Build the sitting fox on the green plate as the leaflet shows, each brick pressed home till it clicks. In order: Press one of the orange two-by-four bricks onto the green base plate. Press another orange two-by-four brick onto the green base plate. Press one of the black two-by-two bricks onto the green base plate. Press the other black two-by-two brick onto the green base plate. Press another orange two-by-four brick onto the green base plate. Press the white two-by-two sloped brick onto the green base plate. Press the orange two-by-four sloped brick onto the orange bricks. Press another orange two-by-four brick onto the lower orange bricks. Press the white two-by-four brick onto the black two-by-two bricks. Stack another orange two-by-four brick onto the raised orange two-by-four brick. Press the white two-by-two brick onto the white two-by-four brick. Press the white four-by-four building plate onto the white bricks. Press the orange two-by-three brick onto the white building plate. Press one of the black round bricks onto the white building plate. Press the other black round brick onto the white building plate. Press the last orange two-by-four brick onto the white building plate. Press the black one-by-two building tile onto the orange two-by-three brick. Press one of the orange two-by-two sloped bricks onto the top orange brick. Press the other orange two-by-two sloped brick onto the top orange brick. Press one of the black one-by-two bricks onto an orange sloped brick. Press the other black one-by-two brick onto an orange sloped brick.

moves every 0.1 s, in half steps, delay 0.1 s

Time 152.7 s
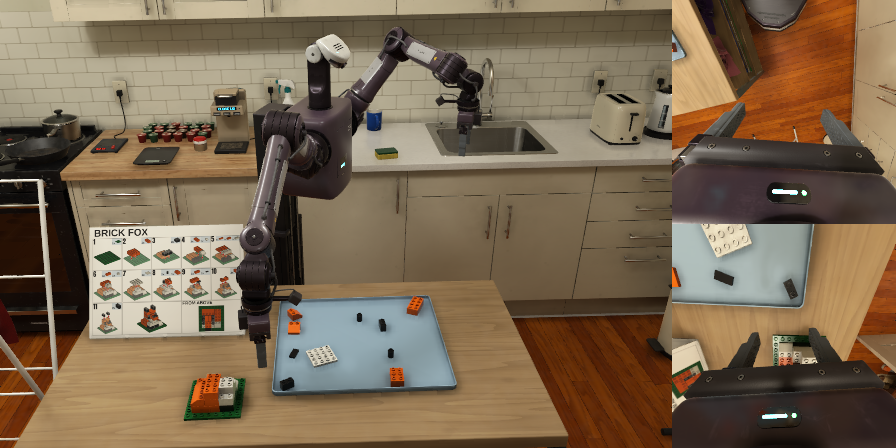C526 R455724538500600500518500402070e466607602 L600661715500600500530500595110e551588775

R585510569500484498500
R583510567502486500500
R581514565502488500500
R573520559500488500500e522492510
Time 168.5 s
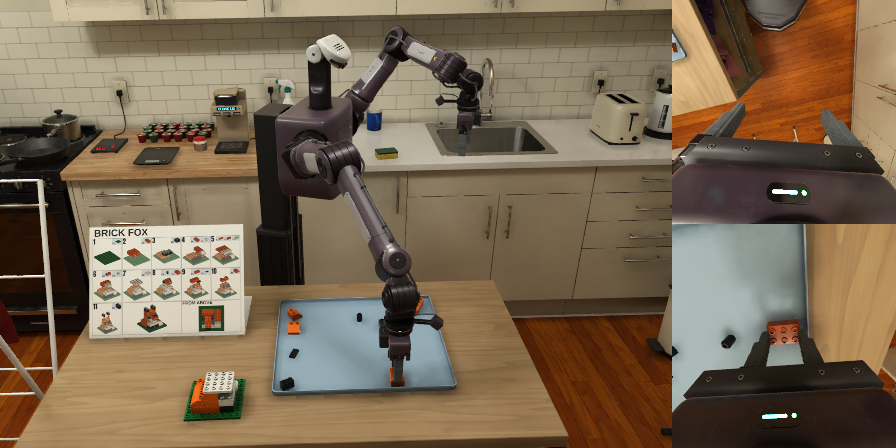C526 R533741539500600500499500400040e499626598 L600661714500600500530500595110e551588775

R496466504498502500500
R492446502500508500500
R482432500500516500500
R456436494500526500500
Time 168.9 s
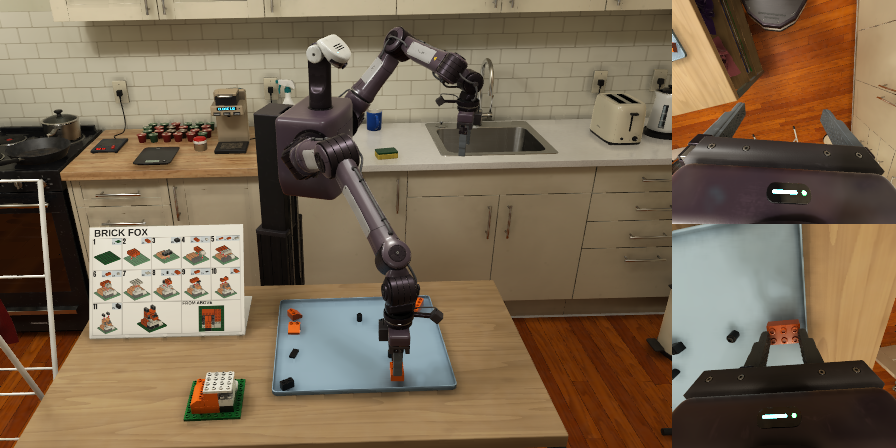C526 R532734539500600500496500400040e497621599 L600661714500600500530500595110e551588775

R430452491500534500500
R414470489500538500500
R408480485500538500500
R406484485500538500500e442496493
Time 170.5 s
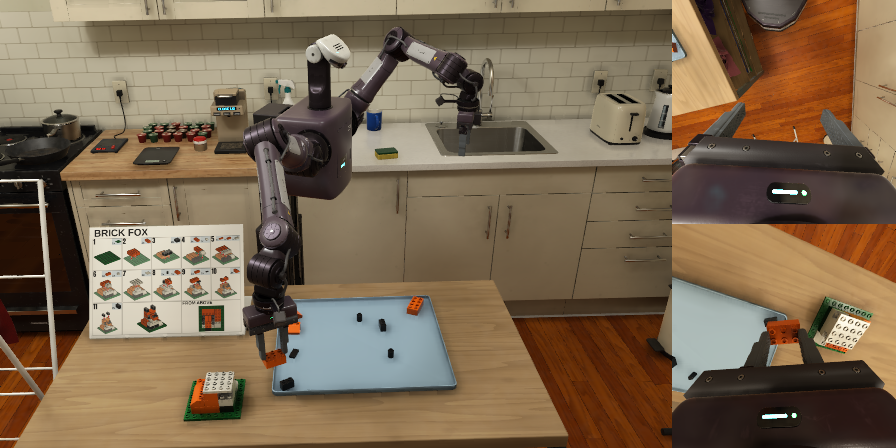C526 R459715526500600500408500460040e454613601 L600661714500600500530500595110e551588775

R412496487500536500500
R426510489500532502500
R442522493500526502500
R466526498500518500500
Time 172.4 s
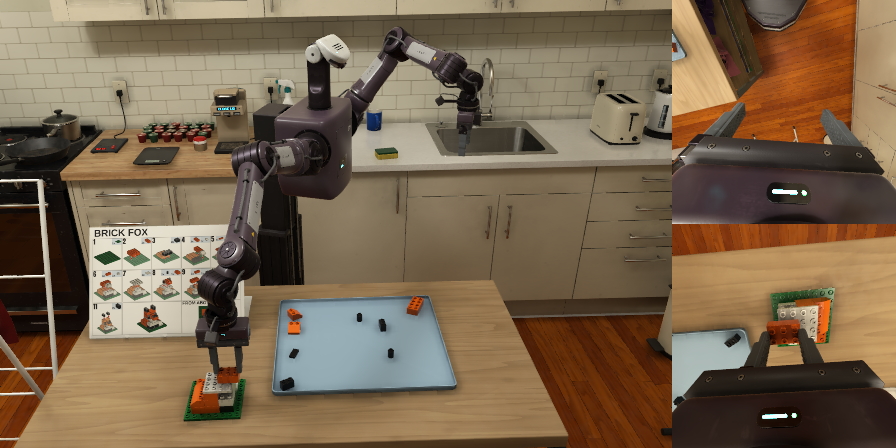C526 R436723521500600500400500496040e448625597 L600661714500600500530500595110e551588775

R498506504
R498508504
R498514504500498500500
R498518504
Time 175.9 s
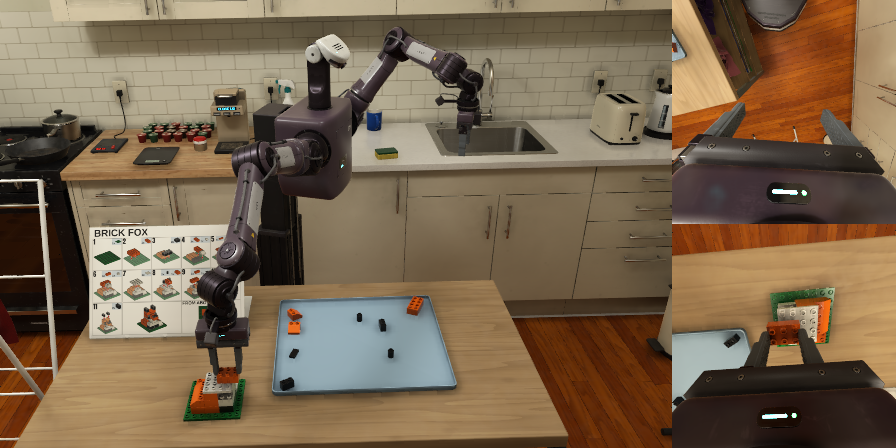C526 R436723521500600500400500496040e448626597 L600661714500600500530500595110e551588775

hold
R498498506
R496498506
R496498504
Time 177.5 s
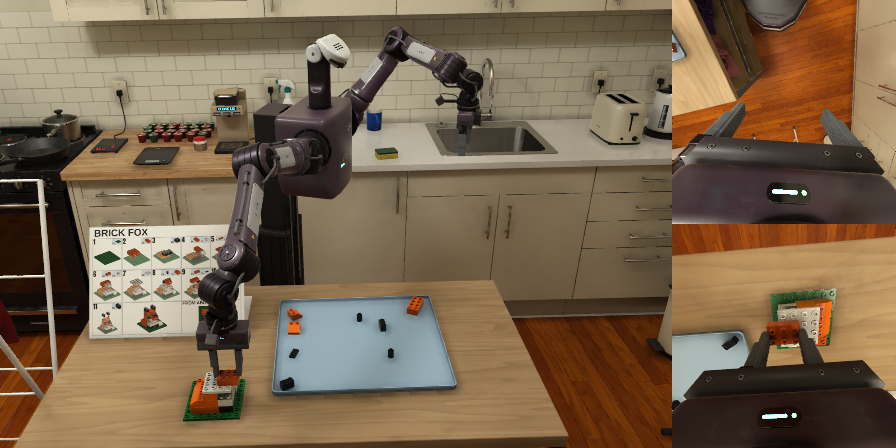C526 R436724521500600499400500495040e448627597 L600661715500600500530500595110e551588775

hold
hold
R500508504
R500498504502500500510
R500494504502500500508
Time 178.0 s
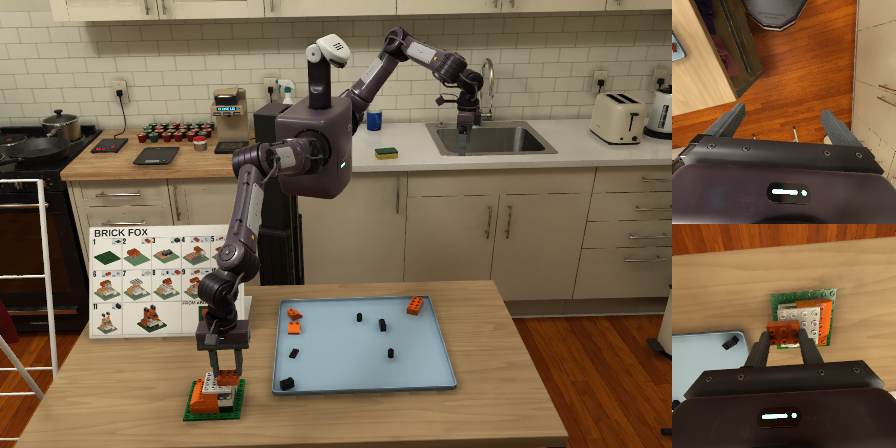C526 R436724521500600499400500495040e448626597 L600661715500600500530500595110e551588774

hold
hold
hold
hold
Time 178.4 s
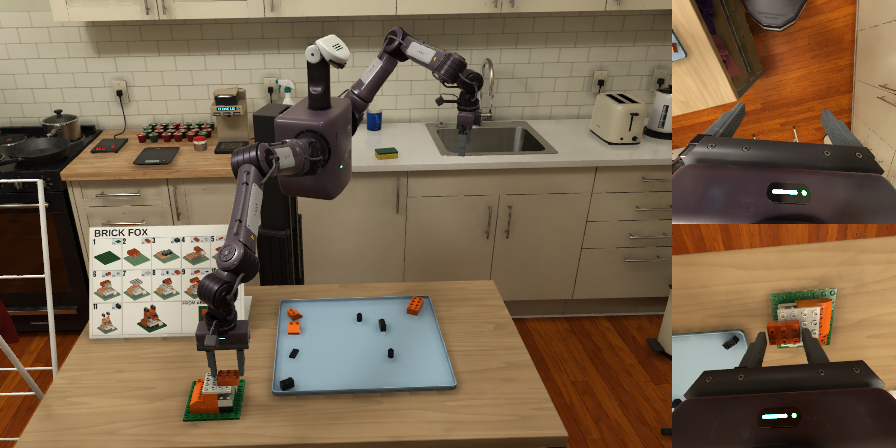C526 R436724521500600500400500495050e448626597 L600661714500600500530500595110e551588775

R498498502
R498488502
R502474504
R518460512
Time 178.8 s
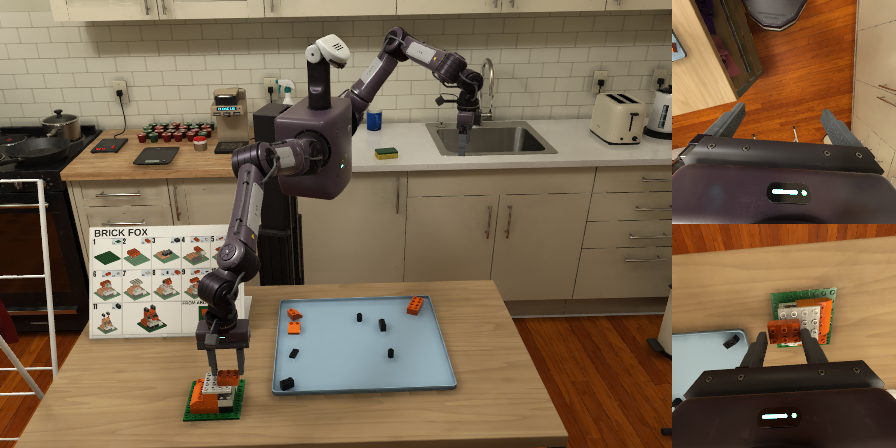C526 R436723521500600500400500495048e448625597 L600661714500600500530500595110e551588775

R540460524500500500480
R568474533500502500500
R588494541
R596506543500502500500
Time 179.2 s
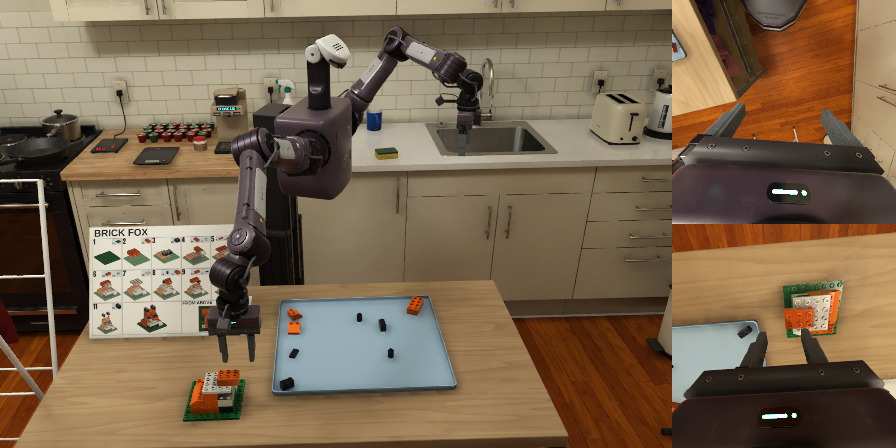C526 R447716526500600500400500496047e449615601 L600661715500600500530500595110e551588775

R596510543
R596512545500502500500
R598512545
R598510545500502498500
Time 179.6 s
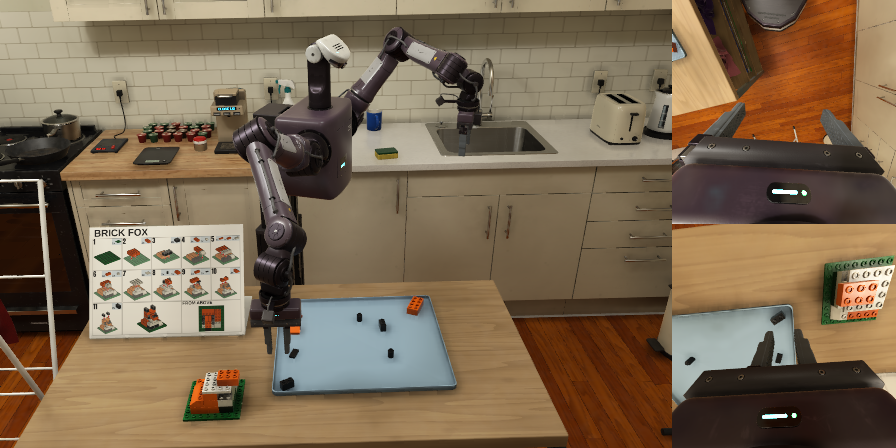C526 R466718534499600500400499497028e449613602 L600661714500600500530500595110e551588775

R596510545
R596510545500502500500
R596512543502504500500
R598512543
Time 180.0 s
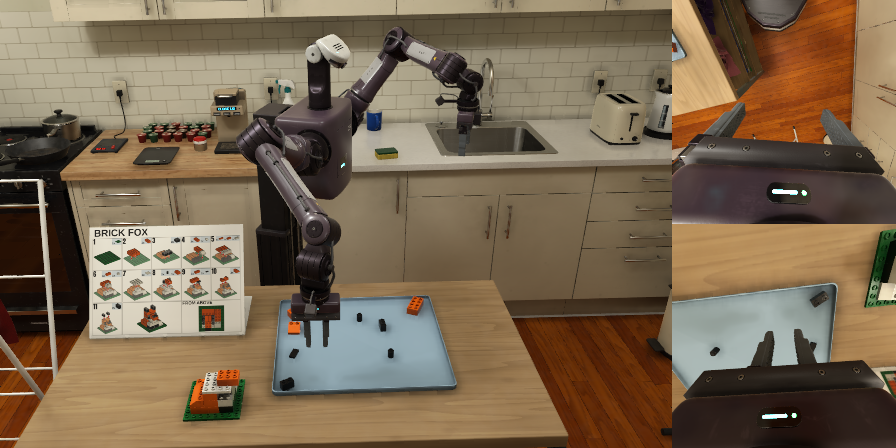C526 R491721544500600500400500499028e454615600 L600661715500600500530500595110e551588775

R598512545500502498500
R596510545
R594510545500502500500
R588516541500502500500
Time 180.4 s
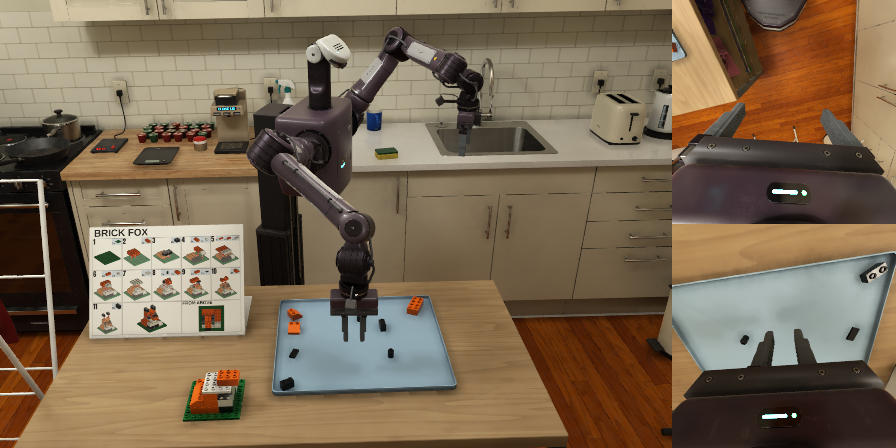C526 R510724552500600500400500501028e459619597 L600661714500600500530500595110e551588775

R580522535
R564532531500502498500
R546540524
R524538514
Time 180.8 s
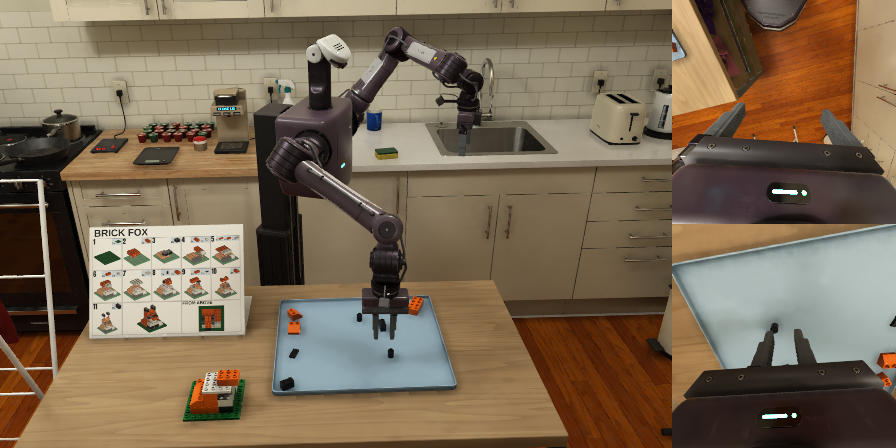C526 R529731560499600500400499503028e473624594 L600661714500600500530500595110e551588775

R506528506
R498514502
R498502502
hold
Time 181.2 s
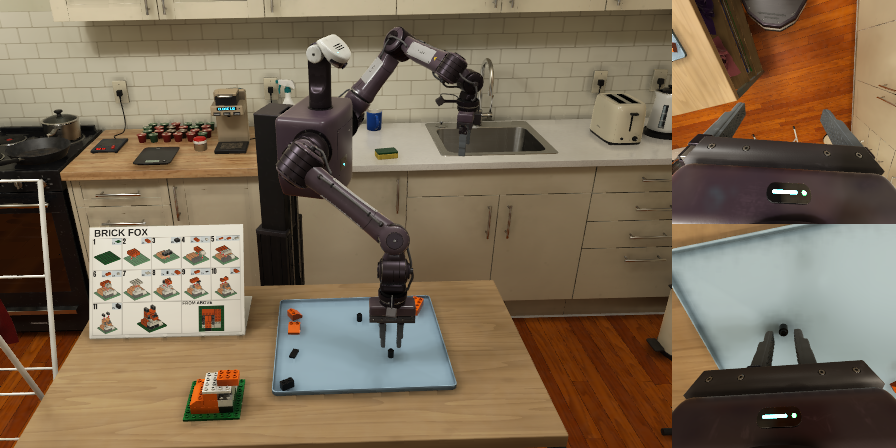C526 R531737561500600500400500503028e475626593 L600661714500600500530500595110e551588775

hold
hold
hold
hold
R498506502
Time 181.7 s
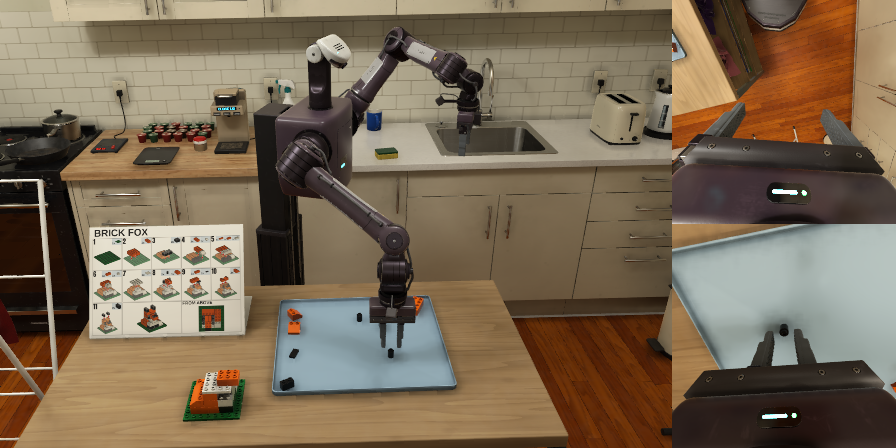C526 R531737561500600500400500503028e475626593 L600661714500600500530500595110e551588775

R500516502
R500522502
R498522502
R498520502
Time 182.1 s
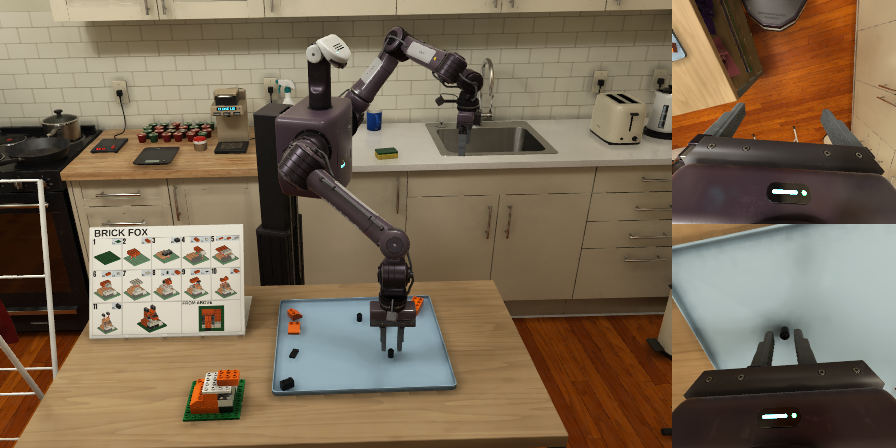C526 R531741560500600500400500503028e477628593 L600661714500600500530500595110e551588775

R498514502
R498506502
hold
R498498504
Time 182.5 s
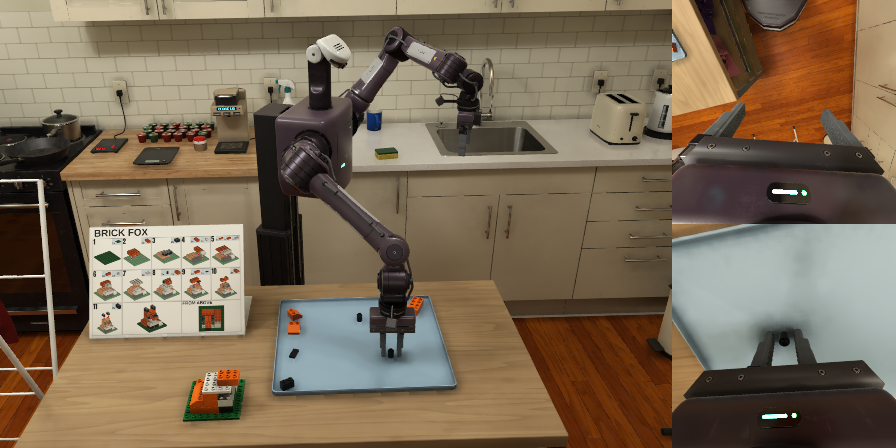C526 R531744560500600500400500503028e478629593 L600661714500600500530500595110e551588775

R498498504500500500472
hold
hold
hold
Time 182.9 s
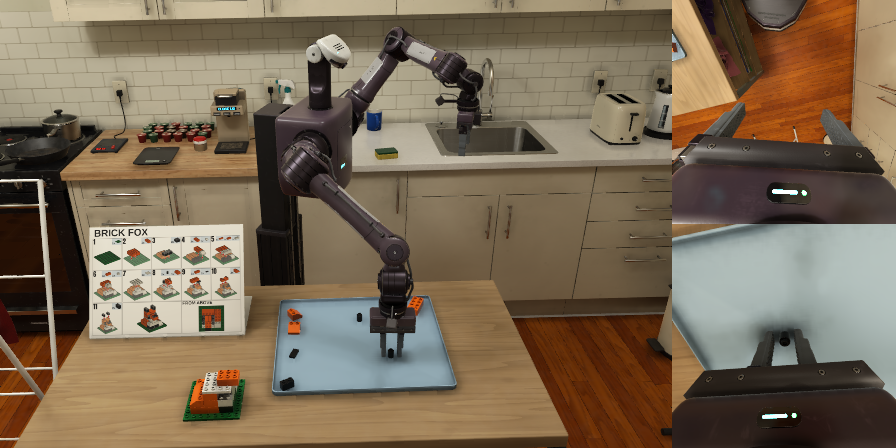C526 R531744560500600500400500503028e478629593 L600661714500600500530500595110e551588775

hold
hold
hold
hold
R498486502
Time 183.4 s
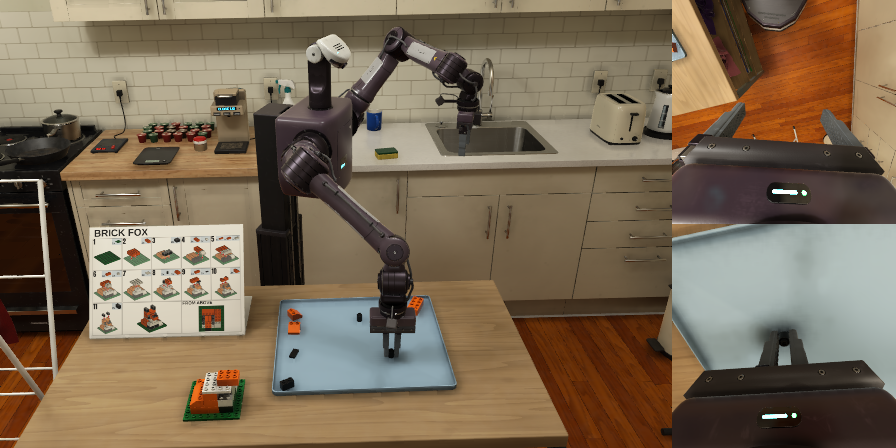C526 R531744560500600500400500503014e478629593 L600661714500600500530500595110e551588775

R496470502
R494450502
R486436498
R462436484
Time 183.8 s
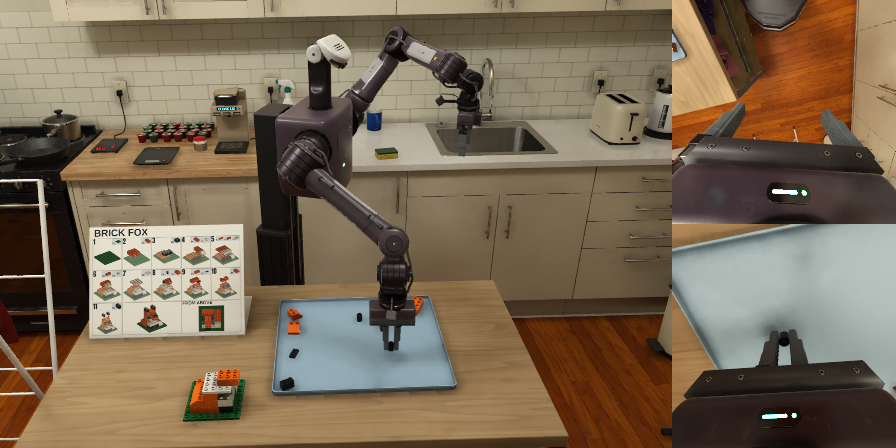C526 R531736560500600500400500503014e476626593 L600661714500600500530500595110e551588775

R438448473500498500500
R420466465
R408478459
R406480457500498502500
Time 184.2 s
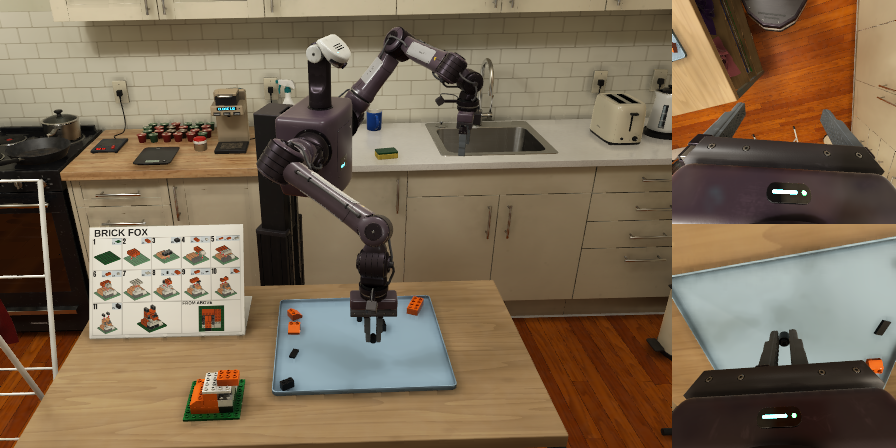C526 R514727552501600500400501502014e460624595 L600661714500600500530500595110e551588775

R406480459
R406482459498498500500
R406482459
R404482459
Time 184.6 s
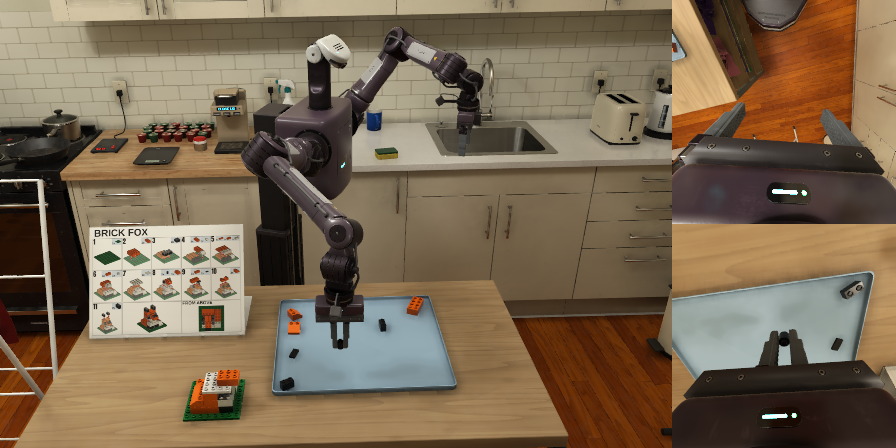C526 R497724543501600500400501500014e454621597 L600661714500600500530500595110e551588775

R404482457500498502500
R406484457
R408482457
R408482459498498500500
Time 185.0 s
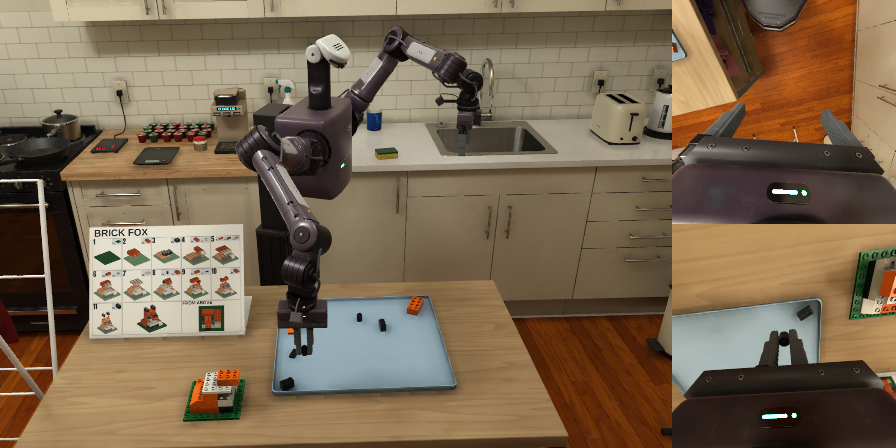C526 R473720532500600500400500499014e451617600 L600661714500600500530500595110e551588775

R408482459
R406482459500498500500
R406484459
R410486459
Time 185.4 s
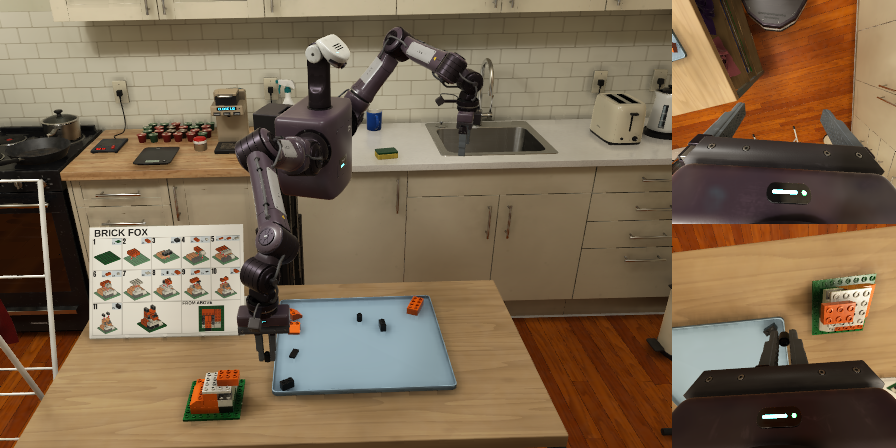C526 R455717524500600500400500498014e451619599 L600661715500600500530500595110e551588775

R414488461
R422496465498498500500
R432508471
R450522480
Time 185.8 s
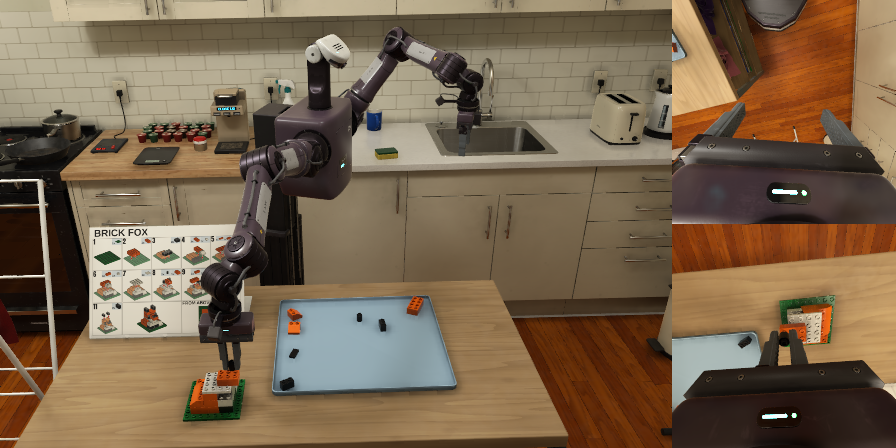C526 R436716514501600500400501497014e453631594 L600661714500600500530500595110e551588775

R470530490
R486528498
R496522502
R500518506
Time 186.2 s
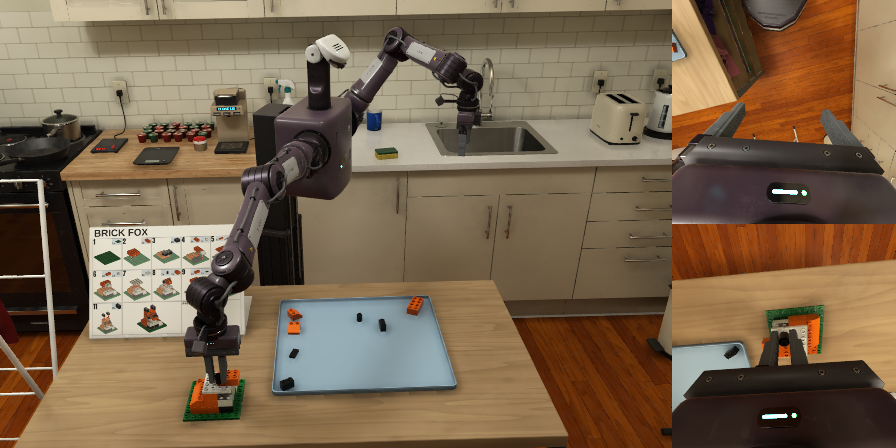C526 R432722512500600500400500497014e453639593 L600661714500600500530500595110e551588775

R498514506
R498506506500498500500
hold
R500496506500500500500
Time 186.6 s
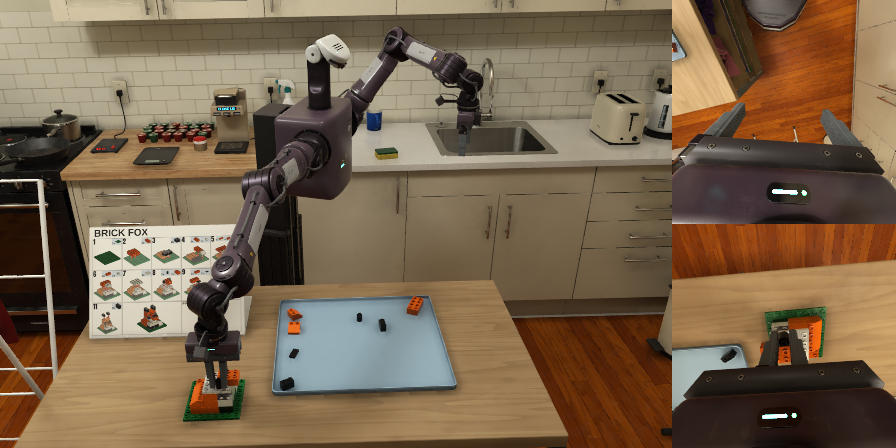C526 R432725512500600500400500496014e453640593 L600661714500600500530500595110e551588775

hold
hold
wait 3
R498498508
hold
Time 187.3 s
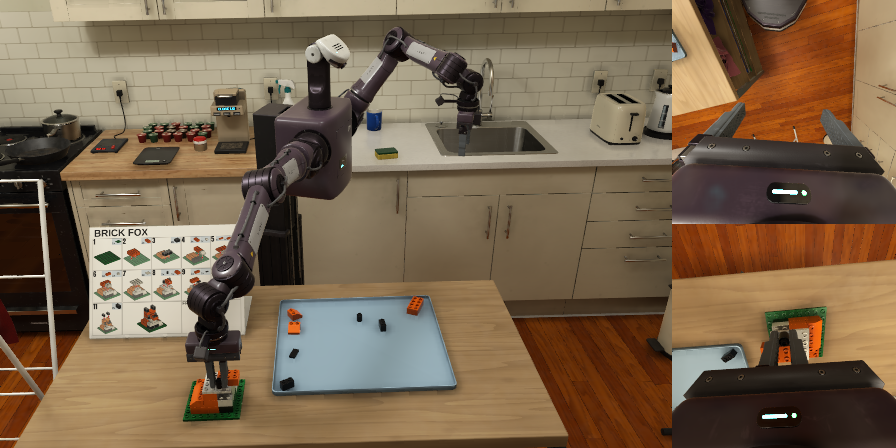C526 R432725512500600500400500496014e453640593 L600661714500600500530500595110e551588775

hold
hold
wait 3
R498498508
R496500512
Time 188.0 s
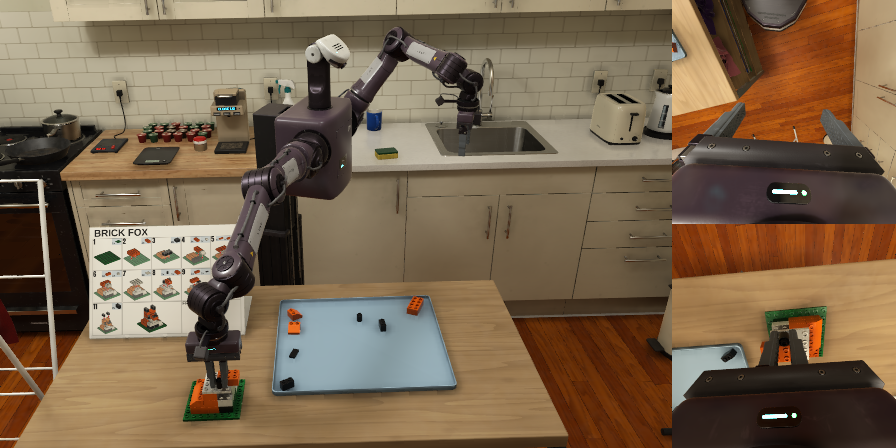C526 R432725512500600500400500496014e453639593 L600661714500600500530500595110e551588775

R496500512
R498500510
R498502508
R498506506
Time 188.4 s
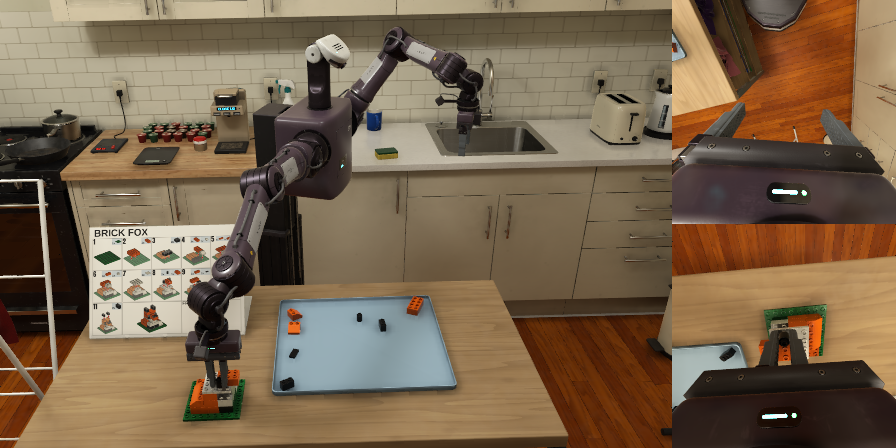C526 R432725513500600500400500496014e452639593 L600661714500600500530500595110e551588775

R498508506
R498506506
R498508506
R498512506
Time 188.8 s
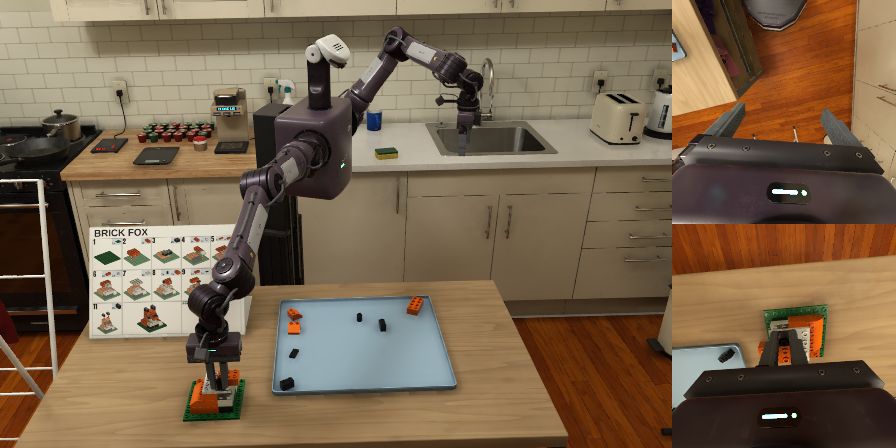C526 R432727513500600500400500496014e452640593 L600661715500600500530500595110e551588775

R498510506
hold
hold
hold
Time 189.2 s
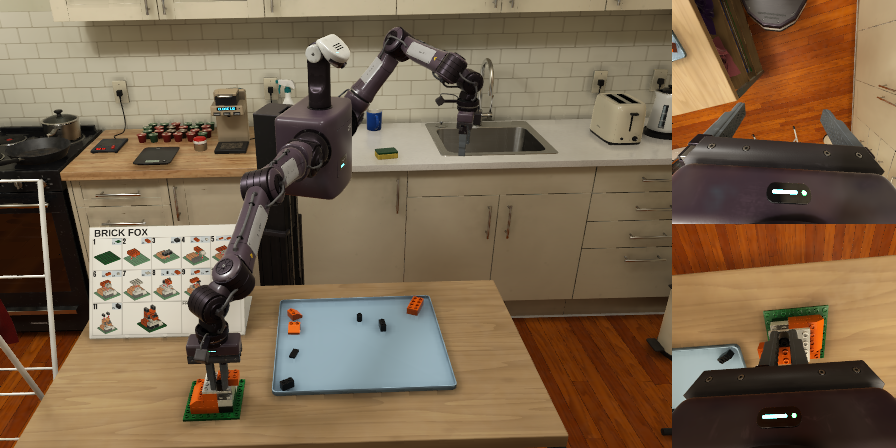C526 R432727513500600500400500496014e452641593 L600661715500600500530500595110e551588775

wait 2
R498502506
R498498506500500500510
R498496506
hold
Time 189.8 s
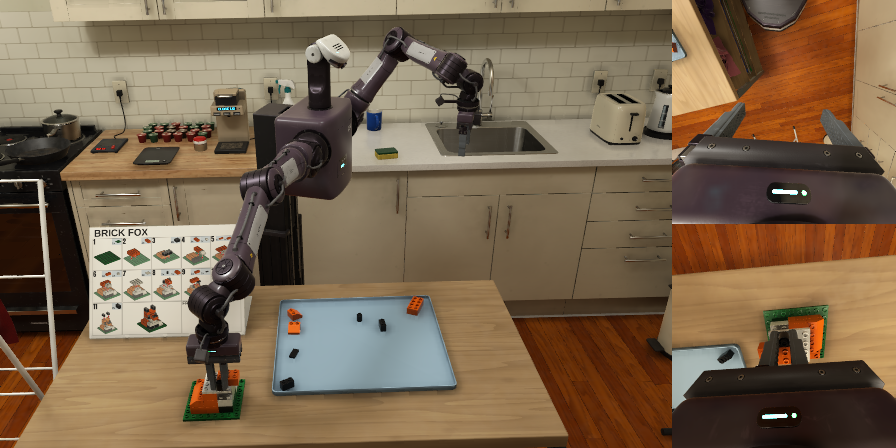C526 R432727513500600500400500496014e452640593 L600661714500600500530500595110e551588775

hold
hold
hold
R500496504
R500486504
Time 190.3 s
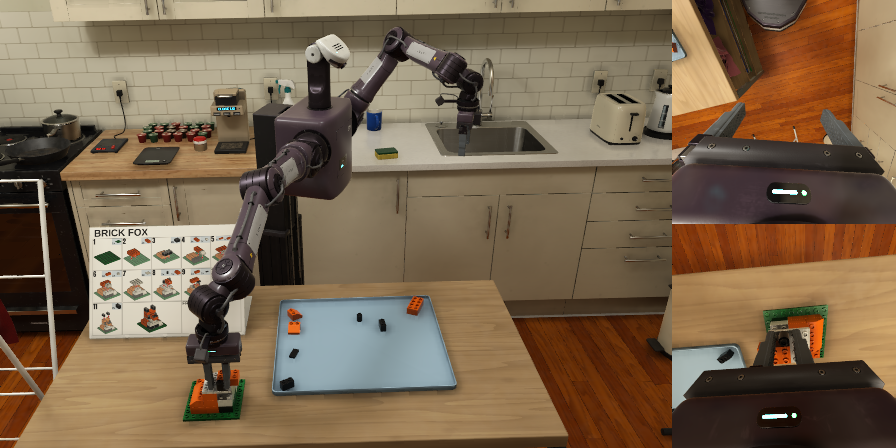C526 R432727514500600500400500496024e452640593 L600661714500600500530500595110e551588775

R498470506
R504454512
R514446524500500500504
R532456544
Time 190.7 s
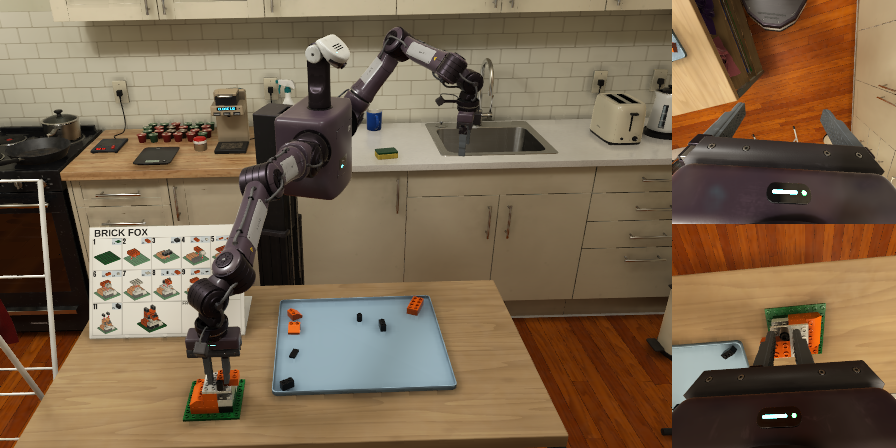C526 R432722514500600500400500496024e452636593 L600661714500600500530500595110e551588775

R551476566500502500500
R563494577
R567504583
R569510583
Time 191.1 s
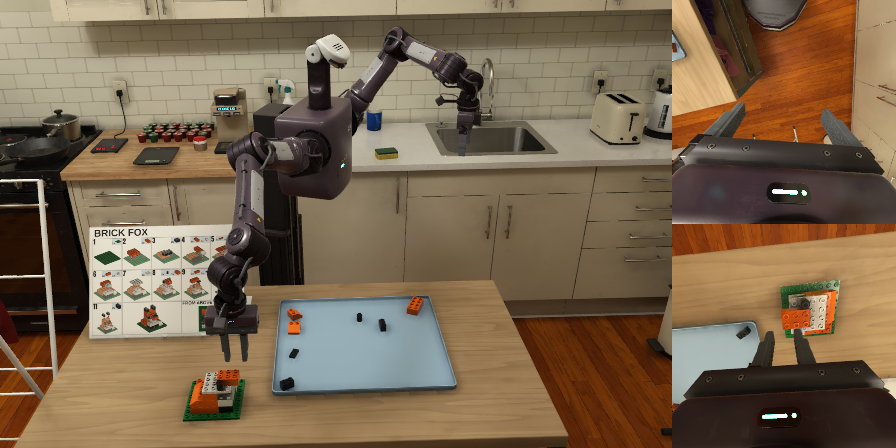C526 R445716528500600499400500497028e442617603 L600661715500600500530500595110e551588775

R571510583502502500500
R571510583
R571510581
R571510581500502498500
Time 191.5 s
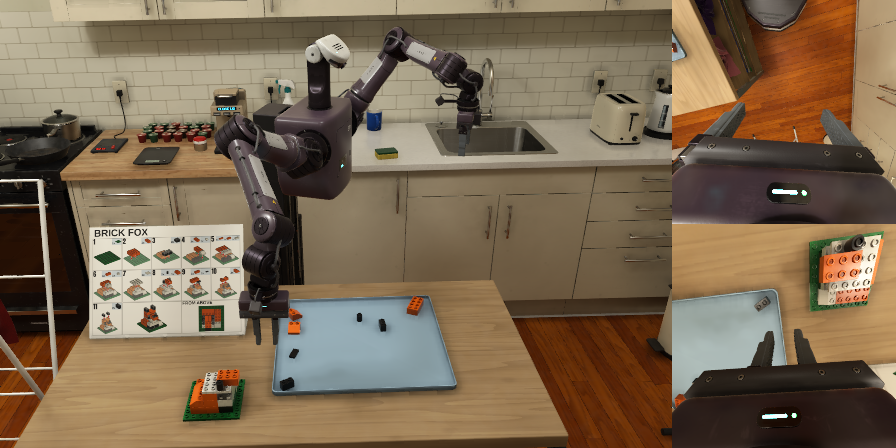C526 R460719545499600500400499498028e436612610 L600661714500600500530500595110e551588775

R571510583
R569508581
R569508581
R569510581502502500500
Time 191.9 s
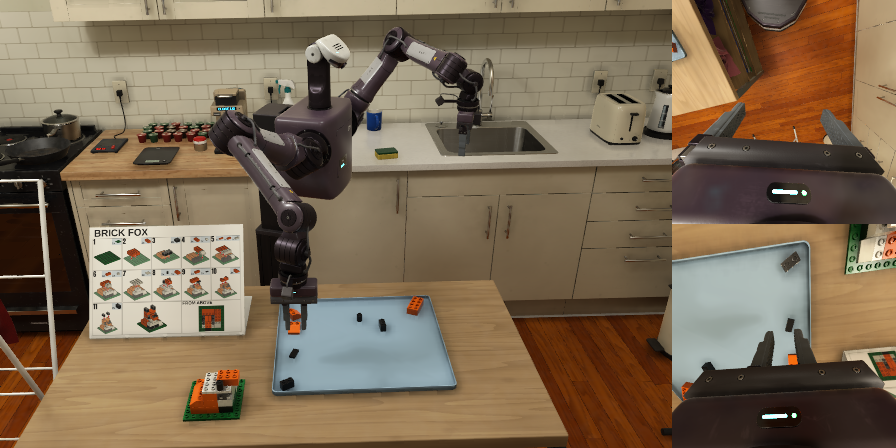C526 R476721563500600499400500500028e433612612 L600661715500600500530500595110e551588775

R571510581
R571510579
R569510581500502498500
R569510581
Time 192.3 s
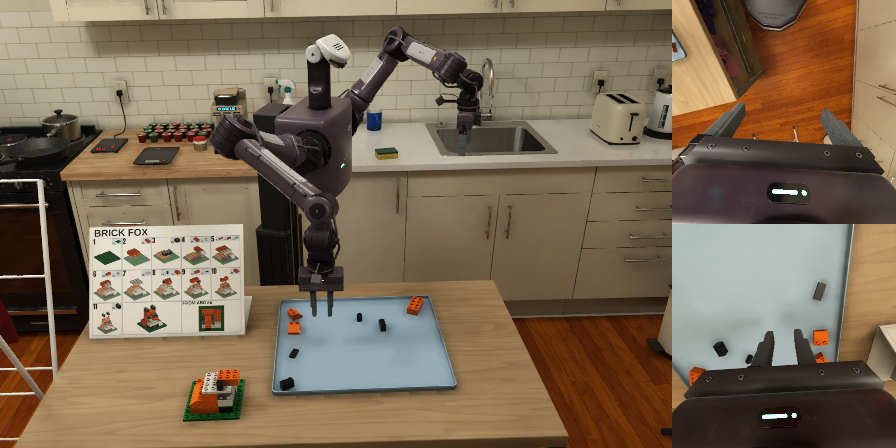C526 R492723580500600500400500501028e435615609 L600661714500600500530500595110e551588775

R567510579500502500500
R563516573
R557522565
R545534554
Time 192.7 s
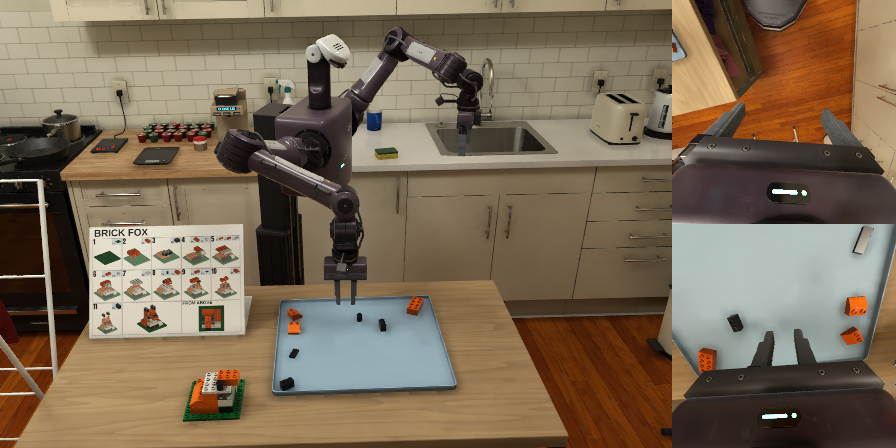C526 R506727596500600500400500502028e441625600 L600661715500600500530500595110e551588775

R530542540500502500500
R516538522
R502528508
R498514502
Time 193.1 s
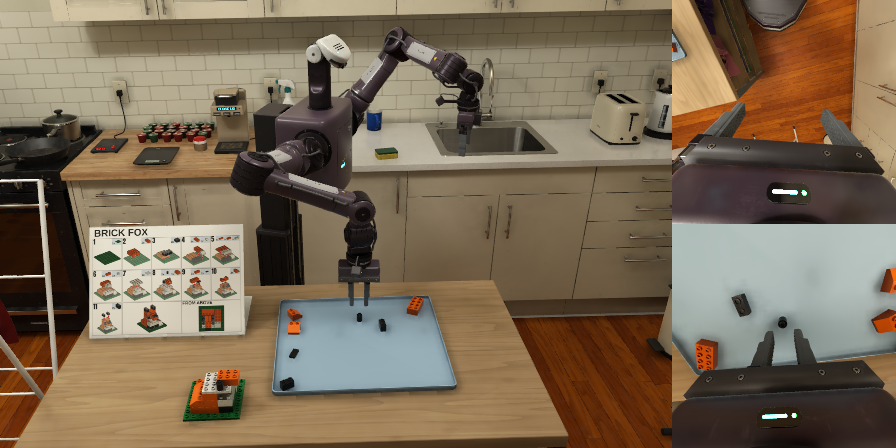C526 R512734603500600500400500503028e446633596 L600661714500600500530500595110e551588775

hold
hold
hold
hold
hold
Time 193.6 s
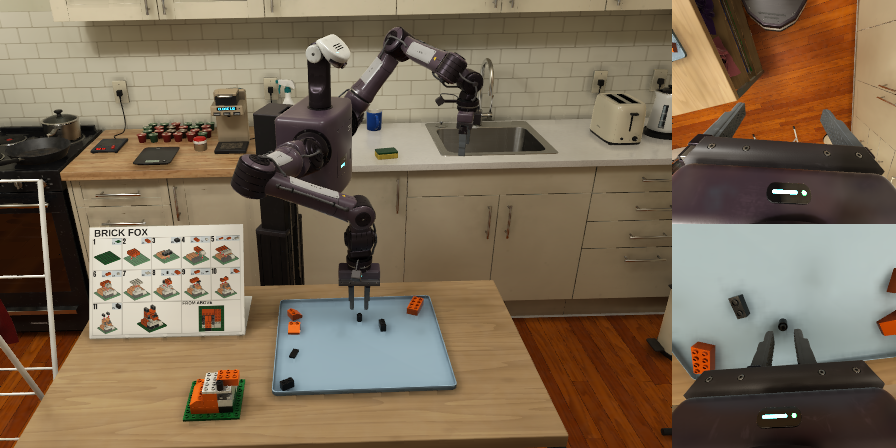C526 R512736603500600500400500503028e447634596 L600661714500600500530500595110e551588775

R498500500
R498500498
R498498500
hold
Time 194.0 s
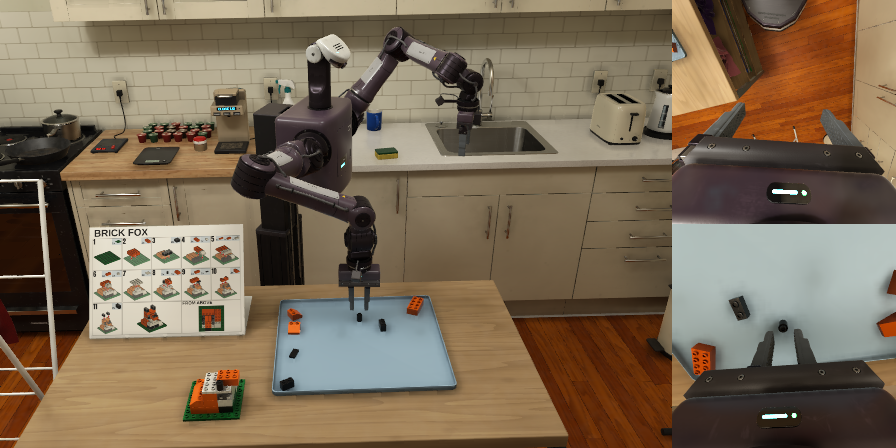C526 R512737602500600500400500503028e447634596 L600661714500600500530500595110e551588775

hold
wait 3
R500508502
R500516504
R500522504
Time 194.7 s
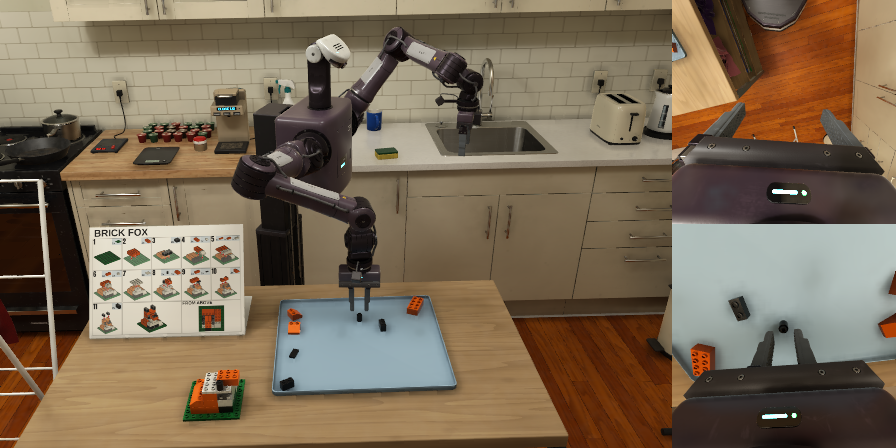C526 R512738602500600500400500503028e447634595 L600661715500600500530500595110e551588775

R500524502
R498522502
R498516502
R498508502
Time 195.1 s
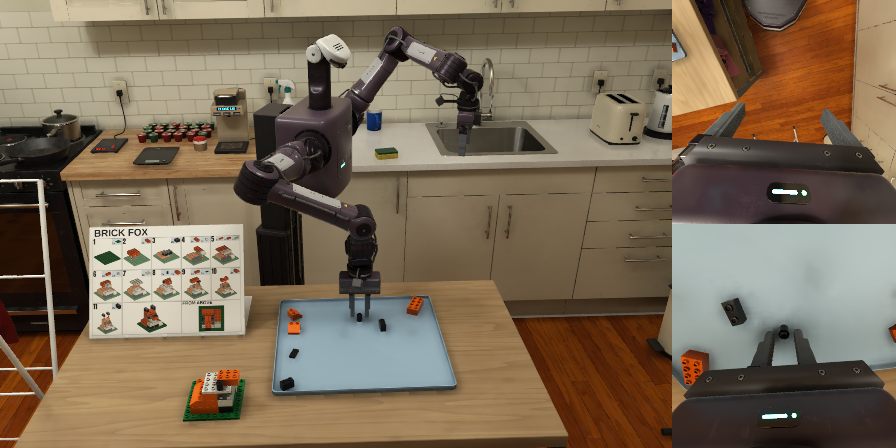C526 R513743602500600500400500503028e449638594 L600661714500600500530500595110e551588775

hold
hold
R498498502500500500472
hold
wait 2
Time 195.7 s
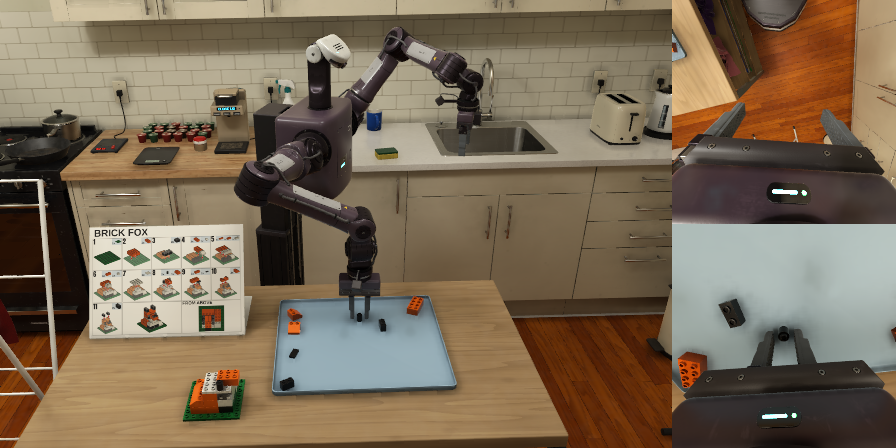C526 R512744602500600500400500503024e449638594 L600661714500600500530500595110e551588775

hold
hold
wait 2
R500484502
R498468502
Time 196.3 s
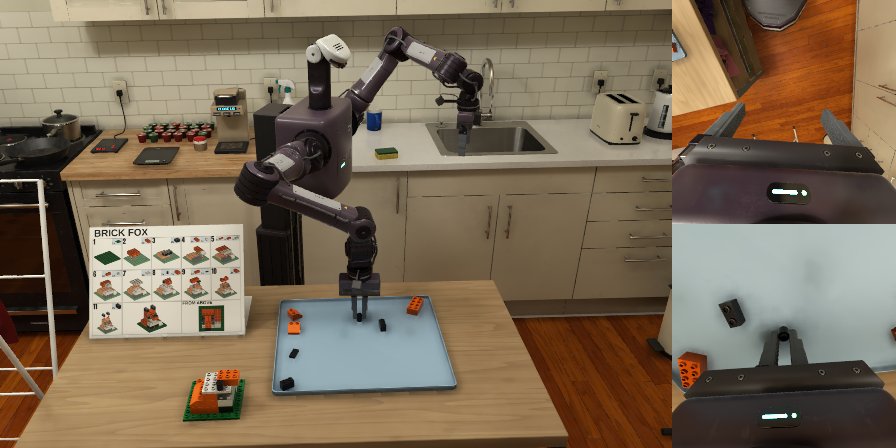C526 R512744602500600500400500503014e448637594 L600661714500600500530500595110e551588775

R494448498
R486434492
R462438470500498500500e462442530
R440452451
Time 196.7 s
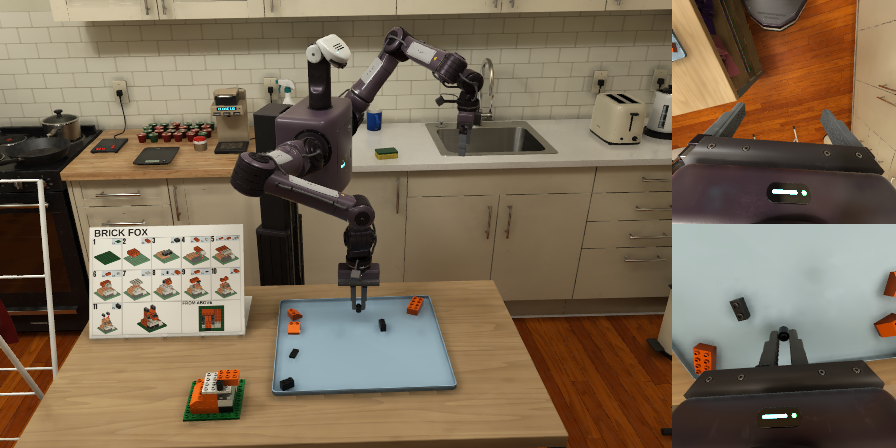C526 R511732600500600500400500503014e443627599 L600661714500600500530500595110e551588775

R425466435
R417478429500498500500
R417482429
R419482429500498500500
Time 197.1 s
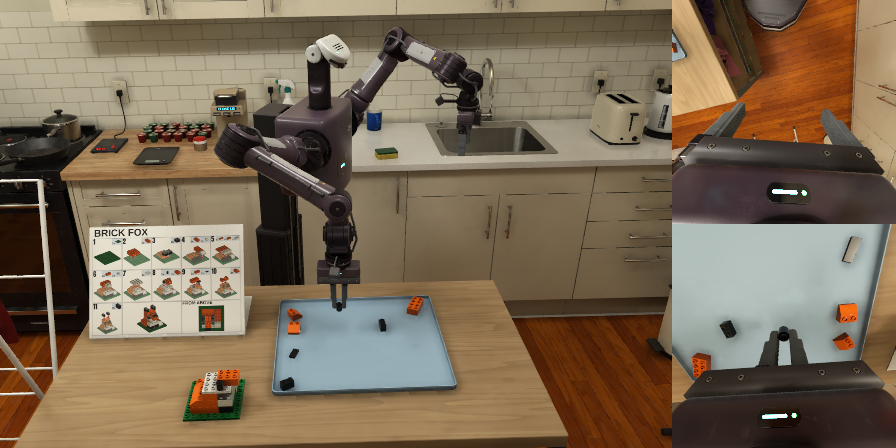C526 R496726588500600500400500501014e436616607 L600661715500600500530500595110e551588775

R417482429
R417482429498498500500
R417482429498498500500
R417482429500498500500
